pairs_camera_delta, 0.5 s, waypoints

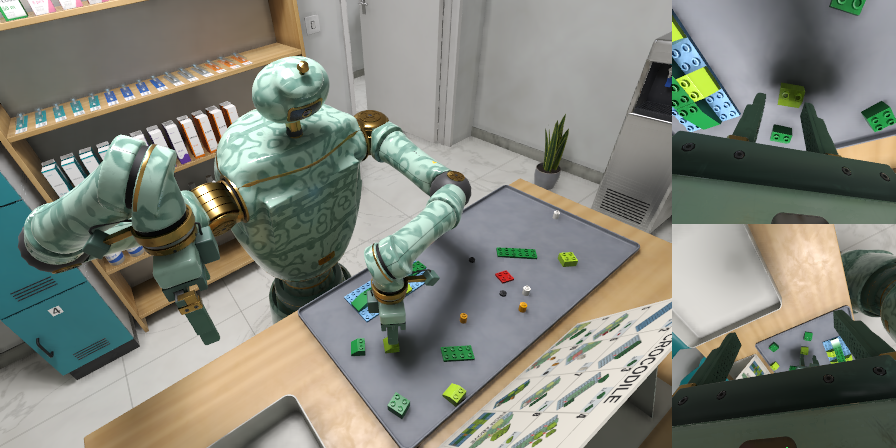R -186 111 528, 12 77 62, -36 -55 75, 110. L 119 224 797, 12 76 63, 0 64 -77, 42. Base. Camera 1542, -13 -77 -62

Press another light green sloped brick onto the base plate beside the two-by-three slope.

R: position x=+0 y=-1 z=+0 | L: position x=+0 y=+10 z=-5 rotation rx=-0.8 ry=-2.5 rz=-2.4 | base forward=+0 left=+0 turn_left=+0.0
